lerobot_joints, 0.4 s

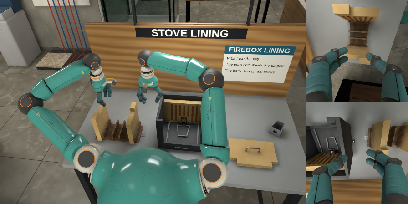R joints 152 34 -97 77 134 -89 -20, 435 60 255, -1 -1 -100, 0 100 -1, 44, tips 0 -31 146, 12 30 146, -12 30 146. L joints 150 92 -96 112 -60 99 -128, 406 277 267, 11 -1 -99, -99 0 -11, 43, tips 0 31 145, 12 -30 146, -12 -30 146. Torso joints 424. Base. Camera -442 -158 1038, 73 17 -66, 17 -98 -7
{"right_j1.pos": 151.5, "right_j2.pos": 33.8, "right_j3.pos": -96.5, "right_j4.pos": 77.2, "right_j5.pos": 133.6, "right_j6.pos": -89.3, "right_j7.pos": -20.2, "right_grip.pos": 35, "right_thumb_x.pos": 0.0, "right_thumb_y.pos": -31.2, "right_thumb_z.pos": 145.6, "right_index_x.pos": 11.5, "right_index_y.pos": 29.5, "right_index_z.pos": 146.3, "right_middle_x.pos": -11.5, "right_middle_y.pos": 29.5, "right_middle_z.pos": 146.3, "left_j1.pos": 150.2, "left_j2.pos": 91.7, "left_j3.pos": -95.5, "left_j4.pos": 112.3, "left_j5.pos": -59.9, "left_j6.pos": 99.1, "left_j7.pos": -128.1, "left_grip.pos": 34, "left_thumb_x.pos": 0.0, "left_thumb_y.pos": 30.7, "left_thumb_z.pos": 145.1, "left_index_x.pos": 11.5, "left_index_y.pos": -29.7, "left_index_z.pos": 146.1, "left_middle_x.pos": -11.5, "left_middle_y.pos": -29.8, "left_middle_z.pos": 146.5, "t1.pos": 424.2, "forward.pos": 0.0, "left.pos": 0.0, "turn_left.pos": 0.0}

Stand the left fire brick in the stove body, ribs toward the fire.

{"right_j1.pos": 149.9, "right_j2.pos": 18.8, "right_j3.pos": -96.8, "right_j4.pos": 65.7, "right_j5.pos": 133.9, "right_j6.pos": -86.2, "right_j7.pos": -17.9, "right_grip.pos": 35, "right_thumb_x.pos": 0.0, "right_thumb_y.pos": -30.7, "right_thumb_z.pos": 145.2, "right_index_x.pos": 11.5, "right_index_y.pos": 29.9, "right_index_z.pos": 146.3, "right_middle_x.pos": -11.5, "right_middle_y.pos": 29.9, "right_middle_z.pos": 146.3, "left_j1.pos": 149.4, "left_j2.pos": 100.7, "left_j3.pos": -96.9, "left_j4.pos": 107.0, "left_j5.pos": -61.1, "left_j6.pos": 108.6, "left_j7.pos": -140.8, "left_grip.pos": 35, "left_thumb_x.pos": 0.0, "left_thumb_y.pos": 30.8, "left_thumb_z.pos": 145.0, "left_index_x.pos": 11.5, "left_index_y.pos": -29.8, "left_index_z.pos": 146.1, "left_middle_x.pos": -11.5, "left_middle_y.pos": -29.9, "left_middle_z.pos": 146.4, "t1.pos": 425.0, "forward.pos": 0.0, "left.pos": 0.0, "turn_left.pos": 0.0}
